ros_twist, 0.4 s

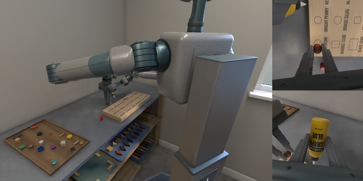R 638 230 155, 21 84 -50, 88 -38 -27, 42. L 524 278 86, 0 0 -100, -77 -64 0, 22. Base. Camera -415 515 614, 82 -41 -40, -44 -90 2

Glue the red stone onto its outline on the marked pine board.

right_twist: {linear: {x: 0.000, y: 0.000, z: 0.000}, angular: {x: 0.00, y: 0.00, z: 0.00}}
right_gripper: {position: 0.038}
left_twist: {linear: {x: 0.003, y: -0.005, z: 0.000}, angular: {x: -0.02, y: 0.00, z: -0.05}}
left_gripper: {position: 0.019}
cmd_vel: {linear: {x: 0.000, y: 0.000}, angular: {z: 0.000}}
